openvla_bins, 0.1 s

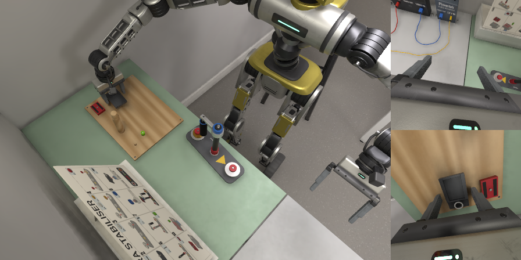R -337 -144 1182, 0 49 87, -77 56 -31, 70. L 371 195 762, -49 78 39, -70 -62 36, 110. Base. Camera 1004, 1 -49 -87

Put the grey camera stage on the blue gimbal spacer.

128 130 132 128 128 128 163 128 128 128 128 128 128 255 128 128 128
